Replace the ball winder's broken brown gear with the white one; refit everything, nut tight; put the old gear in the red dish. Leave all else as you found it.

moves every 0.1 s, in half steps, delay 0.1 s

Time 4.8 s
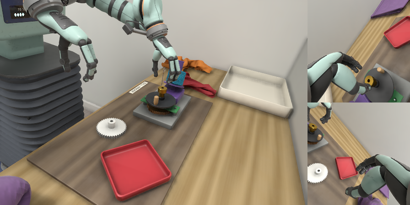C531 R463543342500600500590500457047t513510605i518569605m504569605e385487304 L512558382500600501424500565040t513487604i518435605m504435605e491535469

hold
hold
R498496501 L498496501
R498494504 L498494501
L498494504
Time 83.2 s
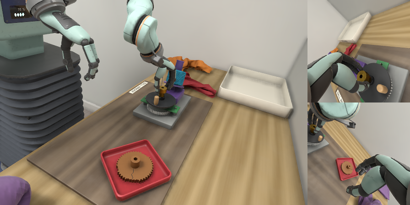C531 R464543342500600500591500458040t512513605i518566606m504566605e387474309 L513569383500600500430500428027t512481604i518441605m504441605e476490430

L497496502500488500500i500505500m500505500
L499498506500542500500t501497499i500502499m500501499e520484523
L498498504500584500500t501487497i499507497m500504498
L497496500499602498500t502477493i499513495m500506497
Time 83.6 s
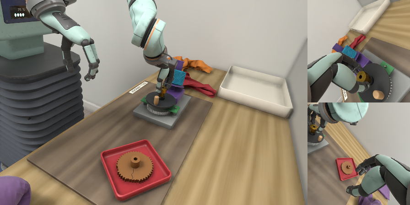C531 R464543343500600500591500458040t512513605i518566606m504566605e387474309 L514569383500600500432500427024t513482604i518445605m504445605e477488431

L497496500500604500500t502471490i499518494m500508497
L498496501500604500500i499518494m500508497
L500496503498604501500i499519493m500510497
L498496504498604501500
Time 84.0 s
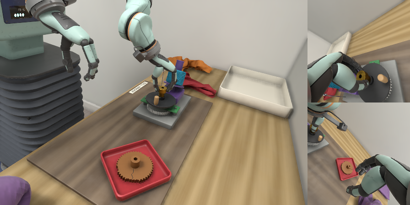C531 R464543342500600500591500458040t512513605i518566606m504566605e387474309 L513569383501600501401501487020t513479604i518446605m503446605e483483442

L498496504498604501500
L498496504498604501500m501509496
L498496504500602500500
L498498504500592500500e511512537
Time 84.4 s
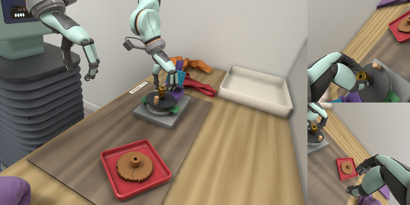C531 R464543342500600500591500458040t512513605i518566606m504566605e387474309 L513569383500600500422500562020t513479604i517446605m503446605e492487462

L498498504498580501500
L500496503500576500500e518568537
L501496502500580500500
L504498505500588503500
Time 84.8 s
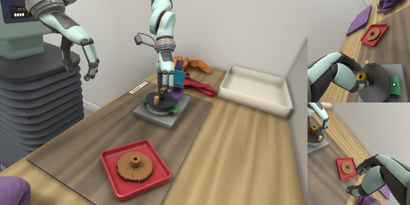C531 R464543342500600500591500458040t512513605i518566606m504566605e387474309 L513569383501600502483498599020t514479604i517446605m503446605e495499472

L501496504498596501500t500472490
L500496503498602501500
L500496503498604501500e481562412
L500496503498600501500t495474489i500520492e466554388
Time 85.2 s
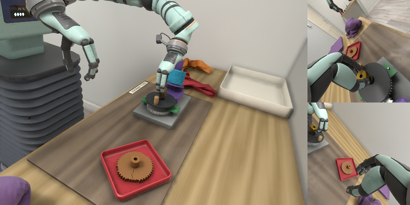C531 R464543343500600500591500458040t512513605i518566606m504566605e387474309 L513569383501600501545498589019t517478604i517445605m503447605e495512467

L498496504500564503500
L495498504501524502500t489476490
hold
Lt487475490m501506497
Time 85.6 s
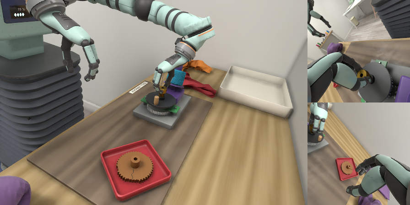C531 R464544342500600500591500458040t512513605i518566606m504566605e387474309 L513569383500600500581500558017t522477604i517445605m503448604e491519453

L496496505500500500500
Lt486475489
hold
Lt485475489
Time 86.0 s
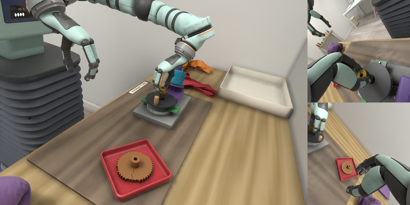C531 R464543342500600500591500458040t512513605i518566606m504566605e387474309 L513569383500600500581500559018t520477604i517445605m503448604e491519453

L497496502500500500500
hold
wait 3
L496496505500504500500t492487496i500511496m501503498
Lt501500500i500501500m500501500
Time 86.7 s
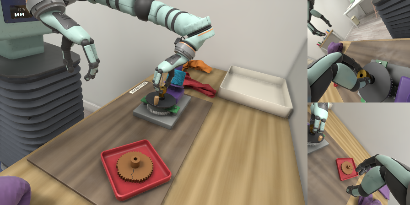C531 R464543343500600500591500458040t512513605i518566606m504566605e387474309 L513569383500600500580500559018t520477604i517444605m503448604e491519453

L496496505500504500500t500501500i500499500m500499500e494508489
Lt499502500i500499500m500498500e493512488
Lt498502500i500498500m500498500
Lt499502500i500498500m500497500
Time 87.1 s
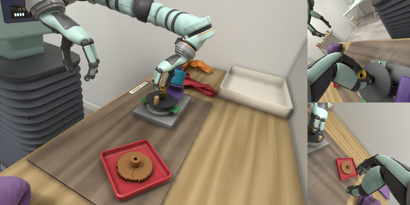C531 R464543342500600500591500458040t512513605i518566606m504566605e387474309 L513569383500600500581500558023t520480604i516442606m503445605e490520453

L497496502t497508500i500492499m500489500e496508491
L497492502t495508501i501492500m501486500e496508491
L497472502t494506500i501494500m501490500
L496448505500498500500m501497500
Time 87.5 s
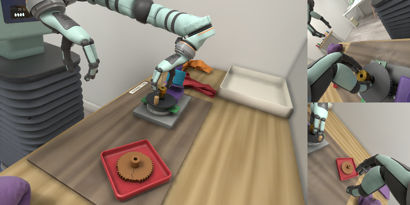C531 R464543343500600500591500458040t512513605i518566606m504566605e387474309 L513568383500600500581500558039t517486605i517435605m503434605e490521452

L490438520500482500500t497501500
L481436534500462500500
L478434544500450500500
L476436548500446500500
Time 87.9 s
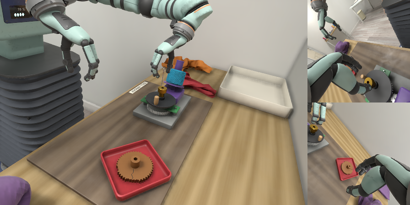C531 R464543342500600500591500458040t512513605i518566606m504566605e387474309 L510554388501600500569499573041t513488604i517434605m504433605e494517464

L477448540498454501500
L482462526498466501500
L490480513500482503500
L496492505
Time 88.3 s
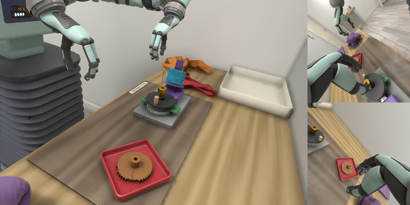C531 R464543343500600500591500458040t512513605i518566606m504566605e387474309 L506545395501600500543500590041t513488605i517434605m504433605e496512483

hold
hold
hold
hold
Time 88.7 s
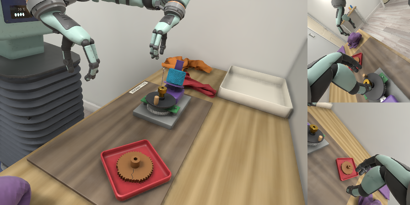C531 R464543343500600500591500458040t512513605i518566606m504566605e387474309 L507545395500600500543500590041t513488605i517434605m504433605e496511484

hold
hold
hold
hold
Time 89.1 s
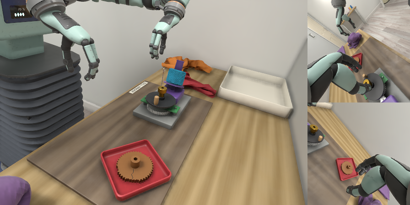C531 R464543343500600500591500458040t512513605i518566606m504566605e387474309 L507545395500600500543500590041t513488605i517434605m504433605e496511484

hold
hold
hold
hold
